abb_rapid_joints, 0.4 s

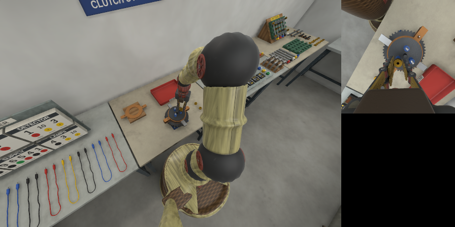R joints 27 -5 34 112 0 39 -155, 403 -190 158, -1 0 -100, 78 62 -1, 25. Torso joints 253. Camera 33 151 880, 44 -29 -85, -55 -83 0
MoveAbsJ [26.9,-5.0,33.9,112.1,-0.4,39.2,-154.9], vmax, fine, tool0;
g_MoveTo 24.7;
Set_torso [252.7];

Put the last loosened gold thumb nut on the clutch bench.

MoveAbsJ [30.2,-1.9,31.7,107.1,0.0,43.3,-149.8], vmax, fine, tool0;
g_MoveTo 15.2;
